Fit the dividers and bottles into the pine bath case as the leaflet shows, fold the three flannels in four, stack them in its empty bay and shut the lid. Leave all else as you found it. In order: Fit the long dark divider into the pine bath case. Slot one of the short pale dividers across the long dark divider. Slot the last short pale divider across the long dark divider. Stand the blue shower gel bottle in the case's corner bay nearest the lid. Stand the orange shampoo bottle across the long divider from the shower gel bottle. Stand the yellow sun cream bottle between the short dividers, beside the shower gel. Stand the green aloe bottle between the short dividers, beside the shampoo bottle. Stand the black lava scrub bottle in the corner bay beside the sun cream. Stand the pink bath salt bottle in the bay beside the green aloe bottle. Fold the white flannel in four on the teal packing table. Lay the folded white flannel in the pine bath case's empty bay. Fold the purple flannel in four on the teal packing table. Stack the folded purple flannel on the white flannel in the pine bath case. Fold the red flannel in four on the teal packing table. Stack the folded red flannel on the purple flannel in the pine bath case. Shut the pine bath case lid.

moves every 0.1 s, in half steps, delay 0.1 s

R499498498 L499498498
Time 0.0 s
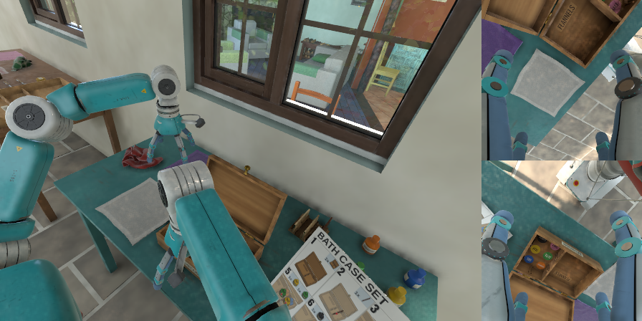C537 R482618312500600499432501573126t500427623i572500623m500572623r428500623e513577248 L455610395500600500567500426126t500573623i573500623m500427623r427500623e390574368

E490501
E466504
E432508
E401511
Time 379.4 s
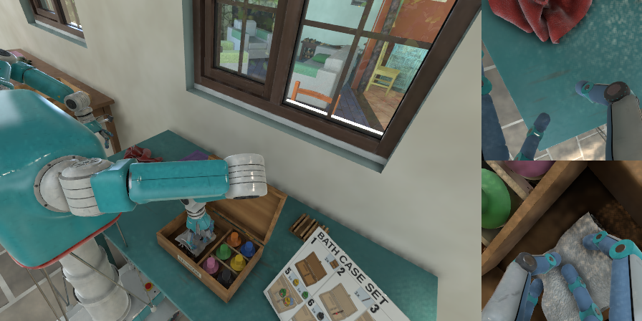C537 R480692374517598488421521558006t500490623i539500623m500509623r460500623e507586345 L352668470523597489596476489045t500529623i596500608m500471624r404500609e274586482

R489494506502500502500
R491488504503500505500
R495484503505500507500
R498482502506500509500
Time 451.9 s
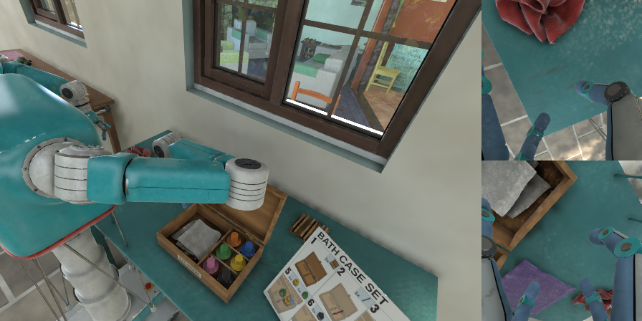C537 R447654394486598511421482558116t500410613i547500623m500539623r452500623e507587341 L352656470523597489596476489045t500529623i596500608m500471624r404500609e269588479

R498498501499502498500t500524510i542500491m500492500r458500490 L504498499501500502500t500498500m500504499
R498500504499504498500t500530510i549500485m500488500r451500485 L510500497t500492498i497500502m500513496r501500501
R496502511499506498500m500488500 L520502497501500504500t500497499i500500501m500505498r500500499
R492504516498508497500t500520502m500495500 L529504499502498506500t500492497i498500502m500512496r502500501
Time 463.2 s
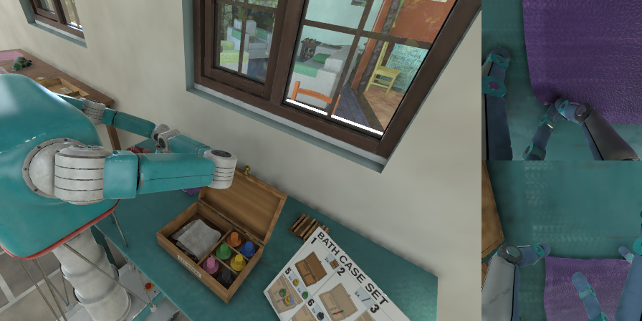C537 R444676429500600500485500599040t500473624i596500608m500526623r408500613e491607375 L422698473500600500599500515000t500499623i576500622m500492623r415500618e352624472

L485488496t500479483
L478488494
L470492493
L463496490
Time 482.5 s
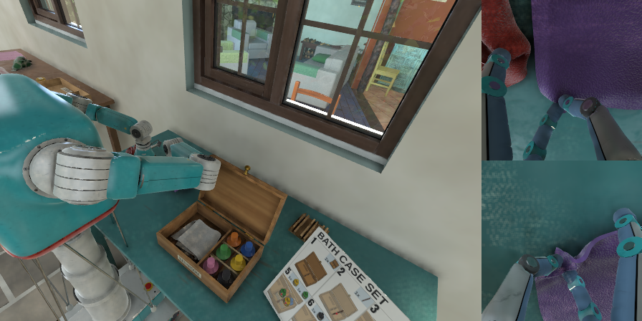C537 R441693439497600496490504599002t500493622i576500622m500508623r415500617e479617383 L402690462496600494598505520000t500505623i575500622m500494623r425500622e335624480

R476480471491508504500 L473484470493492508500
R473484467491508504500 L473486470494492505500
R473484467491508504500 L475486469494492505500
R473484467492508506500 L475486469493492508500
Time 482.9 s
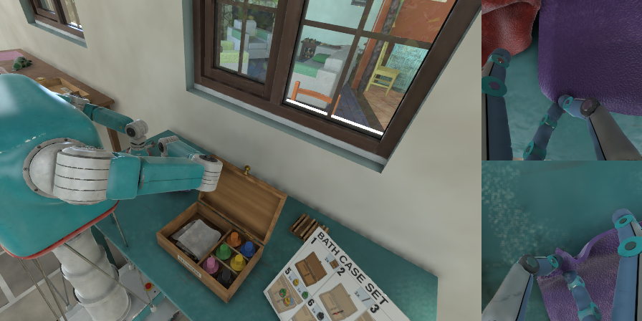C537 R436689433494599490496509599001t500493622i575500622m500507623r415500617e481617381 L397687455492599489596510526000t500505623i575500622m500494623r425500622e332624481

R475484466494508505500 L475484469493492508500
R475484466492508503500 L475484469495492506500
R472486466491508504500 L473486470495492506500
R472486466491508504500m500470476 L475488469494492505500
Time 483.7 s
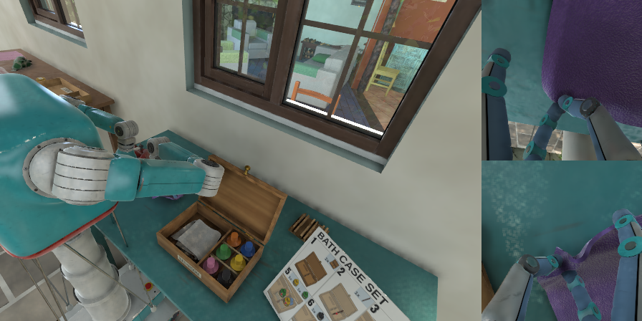C537 R425684419486597480506521598001t500493622i575500622m500507622r415500617e482619378 L386682442485597480592522534000t500504623i575500622m500494623r425500622e327626480

R474492465492504503500 L475494466494496505500
R474492465492504503500 L473494467495496506500
R472494466492504503500 L473494467496496505500
R474494465492504503500 L475492466496496505500e488516491
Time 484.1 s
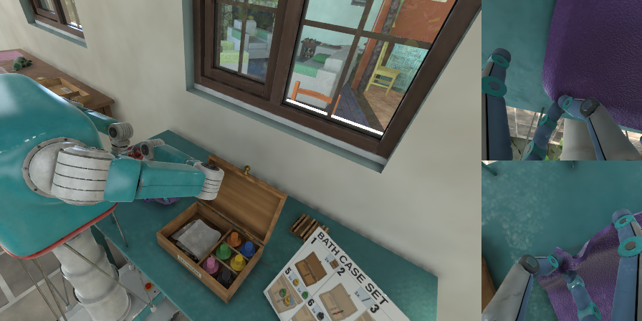C537 R419682412483595476509526596000t500493622i575500622m500507622r415500617e482621377 L381681435481595475589527536000t500504623i575500622m500494623r425500622e325628479

R473494463494502505500 L475492466495496506500
R473494463494502505500 L475494466494496505500
R474494465492504503500 L476494468495498504500
R475494466492504503500 L477494469496498505500
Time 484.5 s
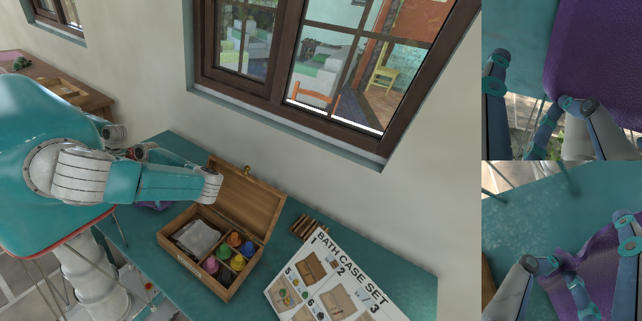C537 R413681404479594472510531595000t500493622i575500622m500506622r415500617e482623375 L375680428479593471587531537000t500504623i575500622m500494623r425500622e322631477

R477494469494502502500 L477494469496496505500
R481494474495502504500 L481494474495498504500
R483496480497502502500 L484496482497498502500
R488496487497502502500 L489496488
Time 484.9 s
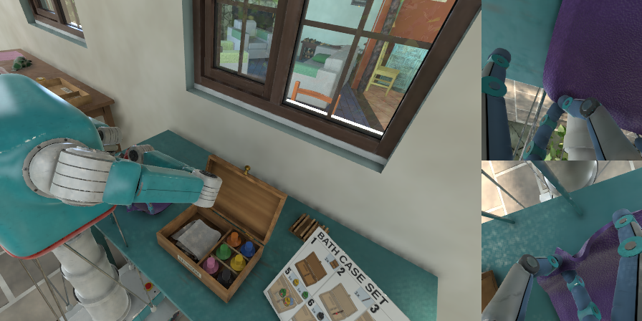C537 R409681398477592468512535593000t500493622i575500622m500506622r415500617e481625374 L371679423477592468586535537000t500504623i575500622m500494623r425500622e321633476

R493496490 L494498492498500501500
L496498495498500501500
hold
hold
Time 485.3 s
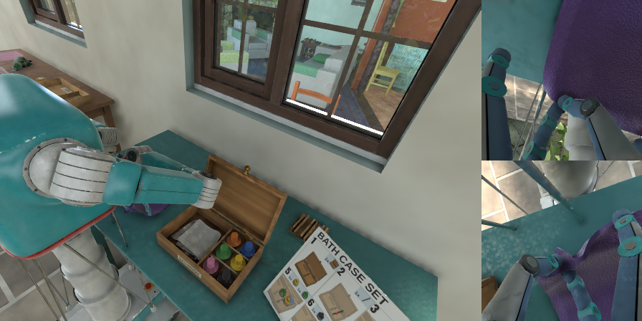C537 R408680396476591467512536592000t500493622i575500622m500506622r415500617e480626373 L370679421476591467585536538000t500504623i575500622m500494623r425500622e320634476

hold
R500498500 L501496502
R502496503 L504496505
R505494506498498501500 L506496508498502501500
R507492510497498502500 L507494510497502502500
R509492513496498505500 L511492514494504502500
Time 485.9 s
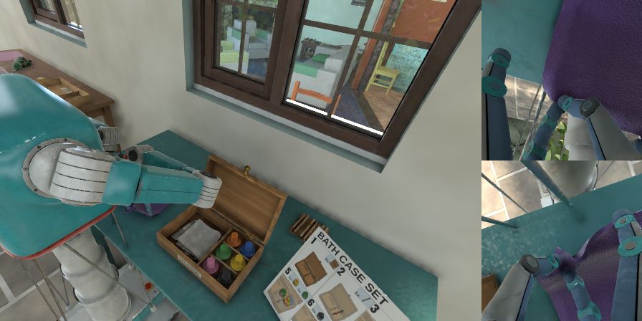C537 R408680397475591466511537592000t500493622i575500622m500506622r415500617e481626373 L371679422475591466585537537000t500504623i575500622m500494623r425500622e321633476

R512490516496496505500 L513492521494504502500
R514490519496496505500 L515492524494502502500
R514490522496496505500 L515492524494502502500
R515492521495496506500 L516494525495504504500
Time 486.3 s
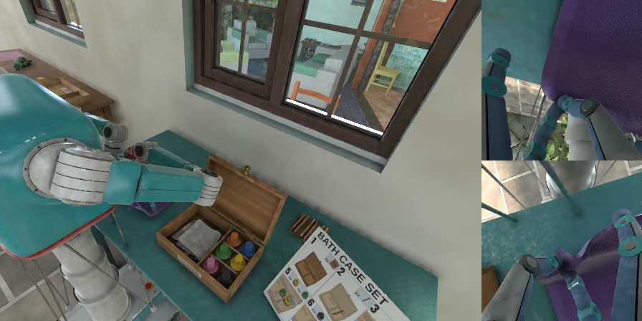C537 R411678401473589463507540591000t500493622i575500622m500506622r415500617e481624374 L374677427473589463585540533000t500504623i575500622m500494623r425500622e322631477

R515494521494498505500 L518494524494502505500
R515496521495498504500 L519496523492502503500t500481486
R515496521495498504500 L518498524494502502500
R515498521494498505500 L518498524495500504500
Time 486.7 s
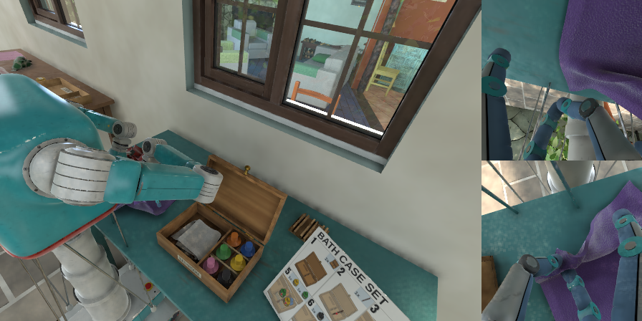C537 R414678406470586459504544590000t500493622i575500622m500506622r415500617e481623376 L378677432470586459585544529000t500502622i575500622m500495623r425500622e325629478

R515500521495500506500 L518498524494500505500
R515500521496500505500 L518502524494500505500e519488506
R515500521495500504500 L517502523495502504500e521478512
R515502521494498505500 L517502523495502504500t500487490i496500502m500522483r504500502e522482509
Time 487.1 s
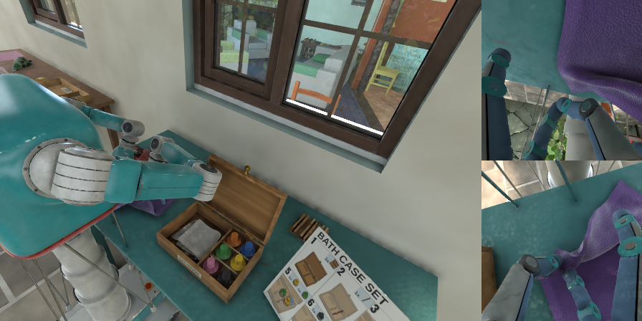C537 R418678411467583456502547588000t500493622i575500622m500506622r415500617e480623377 L382677437467583455583548527000t500502622i575500622m500495623r425500622e328628479

R515504521494498505500 L518504524492500503500t500494495i494500502m500512491r506500502
R515506521494500505500 L518506524492500503500t500501499i495500502m500503498r505500502
R515506521494500505500 L517504523494500505500i504500498m500502498r497500499
R515506521494498505500 L517506523494500505500t500500499i510500496r490500496
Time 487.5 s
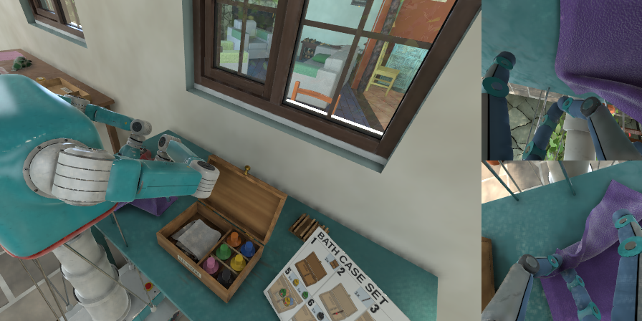C537 R421679415464580451500552585000t500493622i575500622m500506622r415500617e478622380 L385679443464580451582552524000t500504622i570500624m500494622r430500623e333625480

R514506519495498506500 L517508523494502505500i512500494r488500495
R514510519496500505500 L515510521495502504500i510500495r490500495
R513512518495500504500 L514510522495500504500i507500496r493500496
R513512518494500505500 L514512522492500503500e526490495
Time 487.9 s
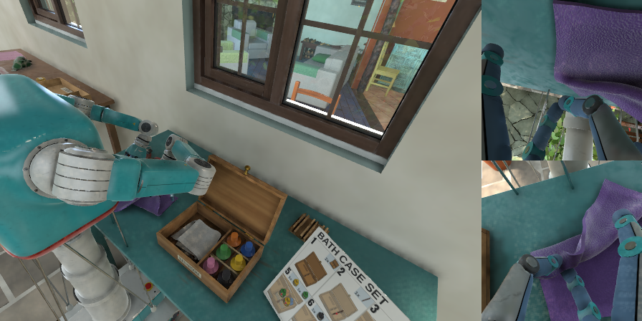C537 R425681420461576448497555583000t500493622i575500622m500506622r415500617e475623383 L389681448461576448581556521000t500505621i582500619m500494622r418500619e338625479

R513512518494498505500 L515512521492502503500t500501501i513500490m500500501r487500490e532484496
R513514515495498504500 L514514519495502504500i512500491r488500491e534490492
R512518513495500504500 L513516518495500504500t500500501m500501501
R509516513496500505500 L512516516495500504500t500499498i504500497m500504497r496500497
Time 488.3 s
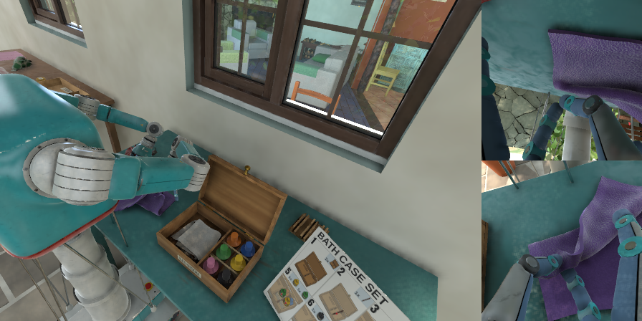C537 R428685424459572444494559581000t500493622i575500622m500506622r415500617e470623387 L392684452458572444579559517000t500506622i594500611m500493623r407500611e345623477

R507516512496498505500 L512514516495502504500t500490493i497500502m500517488r502500502
R507512510497498502500 L509512513496502501500t500483487i495500504m500526478r505500504
R505510506497500502500 L506510508i495500504m500524481r505500504
R502506503 L502506506498500501500t500491494i495500504m500514490r505500504
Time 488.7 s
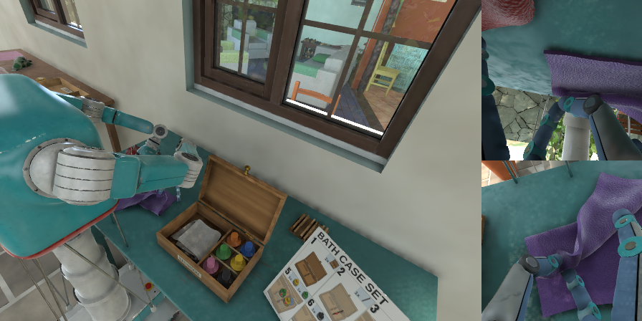C537 R430688426458569442492561579000t500493622i575500622m500506622r415500617e464623391 L395688455457569442578561514000t500504621i592500612m500496621r407500611e351623474

R501502502 L502502503t500499499i495500504m500504498r505500504
Lt500502500i494500504m500499500r506500504
Lt500502500i494500504r506500504
Li496500502
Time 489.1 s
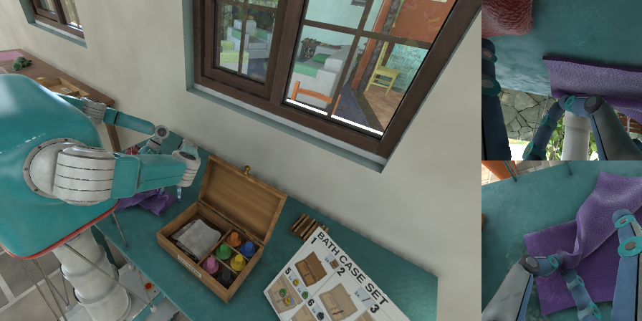C537 R430689427457569442491561578000t500493622i575500622m500506622r415500617e462623392 L395689456456568441578561514000t500506621i587500616m500495621r413500616e353623472

Lt500496498i499500501m500506497r501500501
R499498498 Lt500488492m500517488 E500503
Lt500482486i498500501m500525478r503500501 E500519
Lt500483487i497500502m500524479r503500502 E500544
Lt500485488i497500502m500522480r504500502 E500566
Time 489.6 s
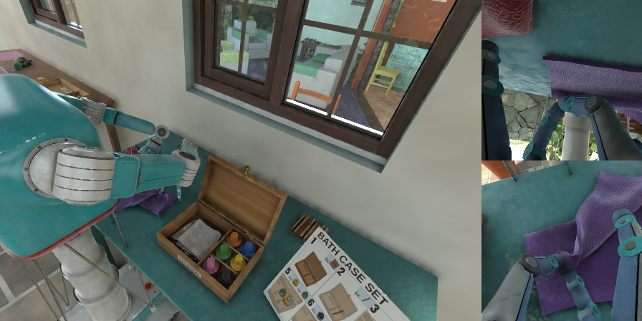C537 R430689427457569442491561579000t500493622i575500622m500506622r415500617e462623392 L395689456456568441578561514000t500504620i584500618m500497620r416500618e353623472

Lt500486488i496500502m500521481r505500503 E500570
Li497500501r504500502 E500551
Lt500487489i498500501m500520482r504500502
Lt500488489i497500501m500519482
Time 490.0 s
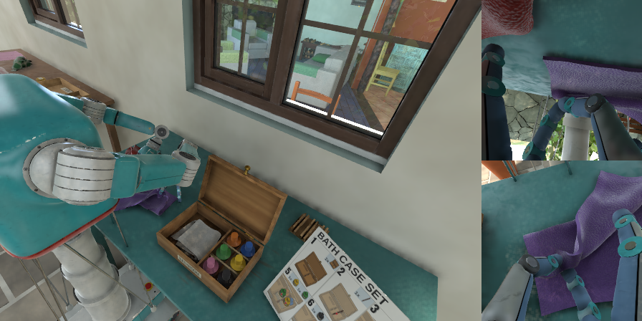C537 R430689427457569442491561579000t500493622i575500622m500506622r415500617e462623392 L395689456457568441578561514000t500504619i580500620m500497619r421500620e353623472

Li496500502r503500501
Lt500489489i497500501m500518483
Li498500501m500517484
hold
Lt500489491m500516485
Lt500491493i498500501m500515488r501500501
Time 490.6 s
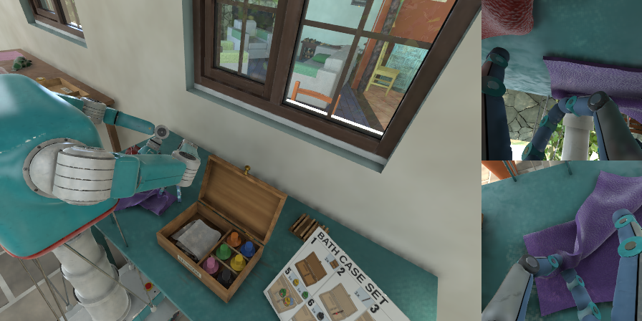C537 R430689427457569442491561579000t500493622i575500622m500506622r415500617e462623392 L395689456457568441578561514000t500505617i576500622m500497617r425500622e353623472

Lt500496497i494500502m500507495r506500502
Lt500502502m500499502
Lt500505504i497500501m500493506r503500501
Li506500498m500494505r494500498
